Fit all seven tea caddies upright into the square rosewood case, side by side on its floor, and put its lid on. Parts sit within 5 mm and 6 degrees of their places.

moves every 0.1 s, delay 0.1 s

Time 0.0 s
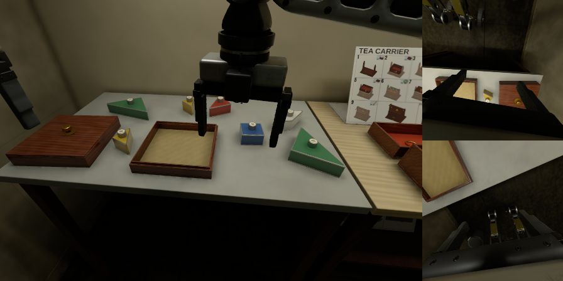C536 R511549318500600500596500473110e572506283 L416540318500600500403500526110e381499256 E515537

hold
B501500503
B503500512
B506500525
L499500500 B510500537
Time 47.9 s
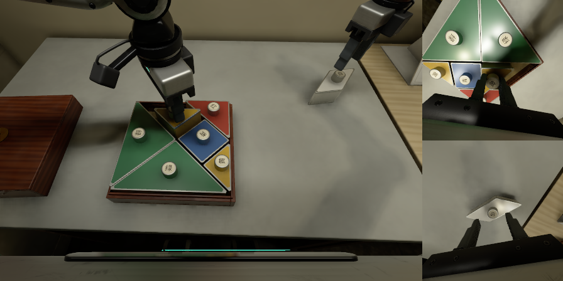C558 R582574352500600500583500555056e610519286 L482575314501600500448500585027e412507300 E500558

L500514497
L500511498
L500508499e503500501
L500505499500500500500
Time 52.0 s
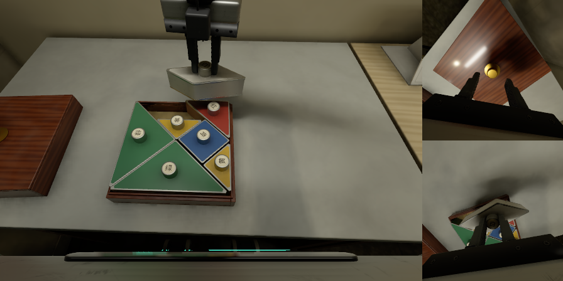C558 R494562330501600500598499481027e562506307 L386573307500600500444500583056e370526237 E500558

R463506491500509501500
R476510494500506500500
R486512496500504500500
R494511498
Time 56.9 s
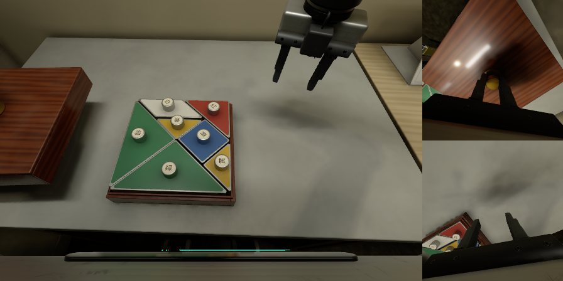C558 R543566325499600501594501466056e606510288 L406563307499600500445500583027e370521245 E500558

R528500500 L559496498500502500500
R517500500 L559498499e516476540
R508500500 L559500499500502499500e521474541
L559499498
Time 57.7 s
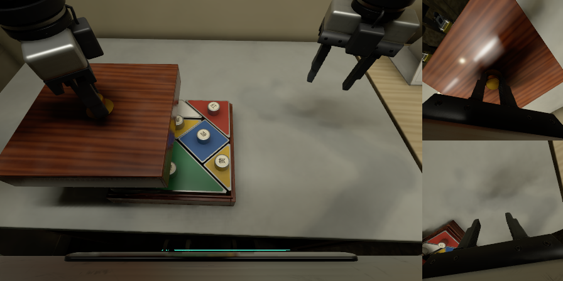C558 R557566325500600500594500466056e613512280 L456560305499600500448499585027e389503280 E500558

L550504499500501499500e543488530
L540505499500501499500e535493522
L528505499
L517503500
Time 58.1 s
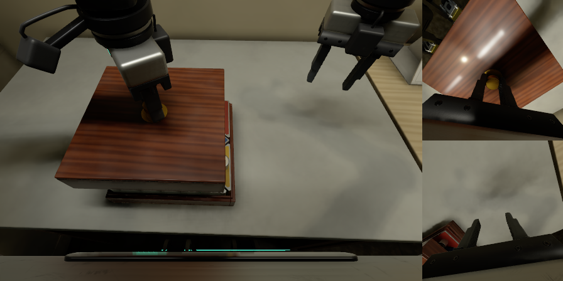C558 R557566325500600500594500466056e613512280 L476562304499600500450500586027e407498294 E500558

L508501500
hold
L500499501
hold
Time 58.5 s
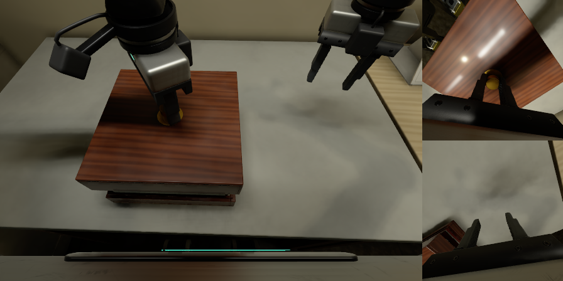C558 R557566325500600500594500466056e613512280 L482563304500600500450500587027e411498296 E500558

hold
hold
L499501501499500499500
L497504502498501498500
L497508502498501498500
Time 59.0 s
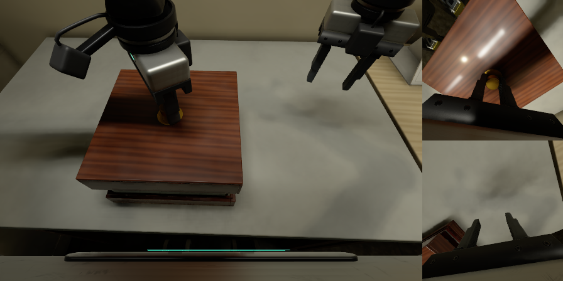C558 R557566325500600500594500466056e613512280 L482564304501600500450501587027e411498296 E500558

L499511501498500499500
L500512500
L500512500
L500510500
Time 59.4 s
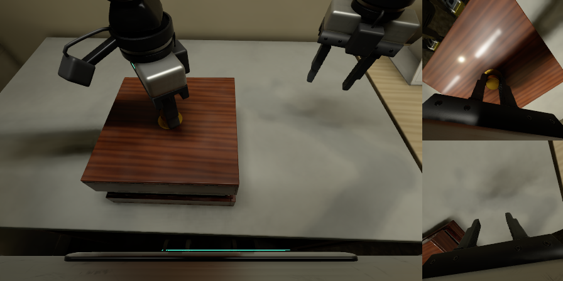C558 R557566325500600500594500466056e613512280 L481568305503600497450504587027e409502297 E500558

L500508500
L500506500
L500503499
L502501498
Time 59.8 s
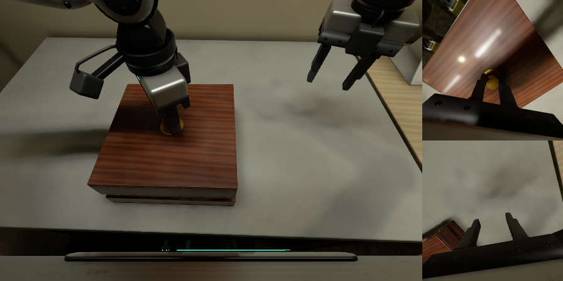C558 R557566325500600500594500466056e613512280 L481573305503600497450504587027e410504298 E500558

L503500497
L502500498
L501501498501500501500
L501502498501501501500
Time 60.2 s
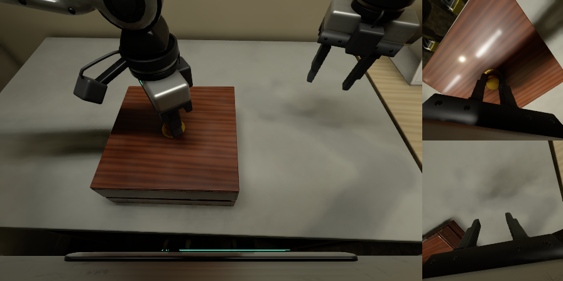C558 R557566325500600500594500466056e613512280 L482574304502600497450503587027e410504298 E500558

L501502499501501501500
L501502500501500501500
L500503500
L500502500
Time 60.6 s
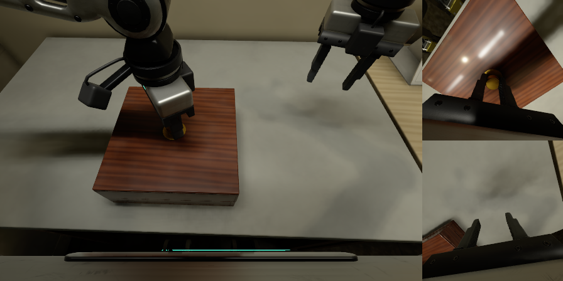C558 R557566325500600500594500466056e613512280 L482575304500600499450501587027e412504299 E500558

L500501500
hold
hold
L499503500500500500529
hold
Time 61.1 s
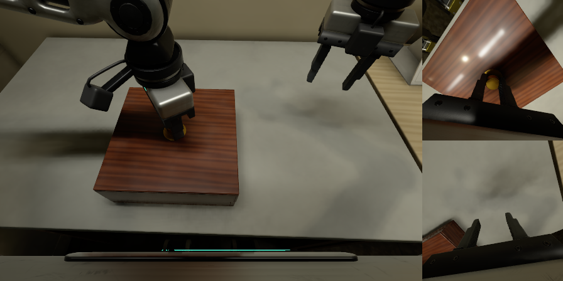C558 R557566325500600500594500466056e613512280 L482576304500600500450500587027e412504299 E500558

L500502500
hold
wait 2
L500497500
L500491500e499491497
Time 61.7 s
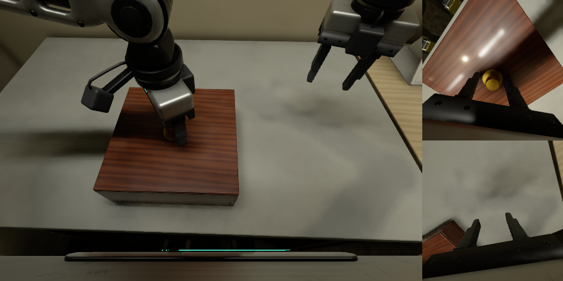C558 R557566325500600500594500466056e613512280 L482576304500600500450500587056e412505299 E500558

L499483500
L498474500
L493468501
L484466501
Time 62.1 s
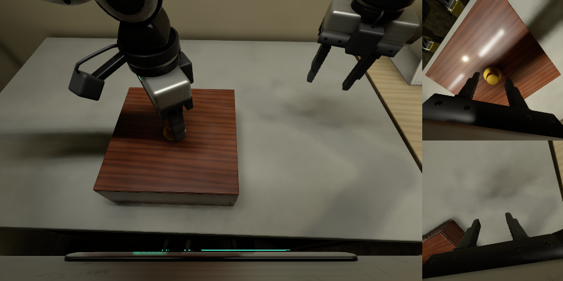C558 R557566325500600500594500466056e613512280 L482569304500600500450500587056e411500297 E500558

L472468500
L460472500
L456480500e463501469
L458490500
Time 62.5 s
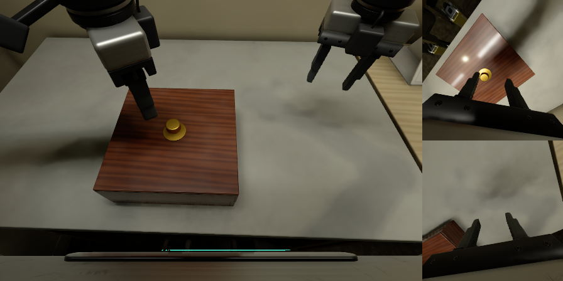C558 R557566325500600500594500466056e613512280 L473557304500600500450500587056e400498288 E500558

L466497499500500501500
L478499500
L489500500
L496500500
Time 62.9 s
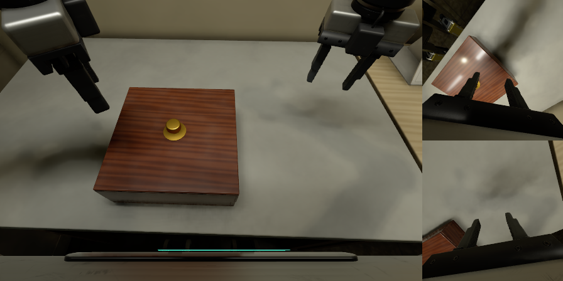C558 R557566325500600500594500466056e614512280 L456552304500600500450500587056e388501278 E500558

hold
hold
hold
hold
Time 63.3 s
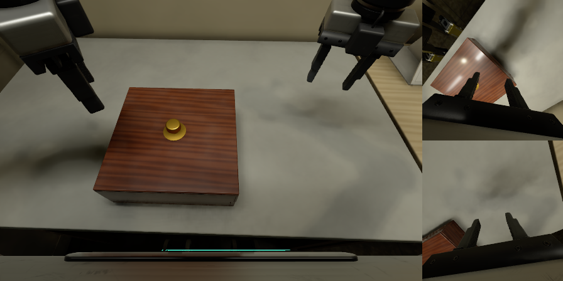C558 R557566325500600500594500466056e613512280 L455553304500600500450500587056e388501278 E500558

hold
hold
hold
hold
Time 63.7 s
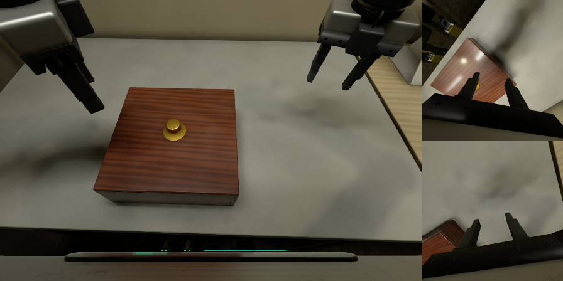C558 R557566325500600500594500466056e613512280 L455552304500600500450500587056e388501278 E500558

hold
hold
hold
hold
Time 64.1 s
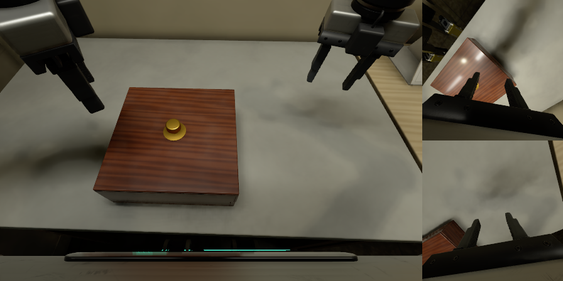C558 R557566325500600500594500466056e613512280 L455552304500600500450500587056e388501278 E500558

done
